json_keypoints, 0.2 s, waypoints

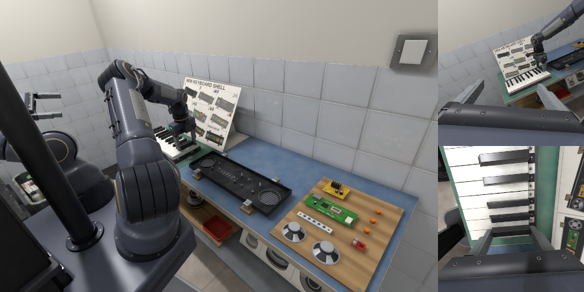R 502 114 45, 0 -1 -100, 97 -25 0, 75. L 216 487 296, 87 -44 -22, -49 -78 -38, 110. Base. Camera -137 -533 546, 70 51 -51, 54 -84 -10
{"right": {"points": [502.3, 114.3, 165.0, 456.2, 125.5, 44.8, 548.6, 101.6, 45.1]}, "left": {"points": [111.9, 539.6, 322.3, 184.4, 435.6, 271.9, 248.3, 537.6, 320.9]}, "base": [0.0, 0.0, 0.000]}

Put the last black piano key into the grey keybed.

{"right": {"points": [502.1, 114.0, 161.3, 448.8, 127.1, 41.1, 555.7, 99.4, 41.5]}, "left": {"points": [111.8, 539.7, 322.3, 184.3, 435.7, 271.8, 248.2, 537.6, 321.0]}}
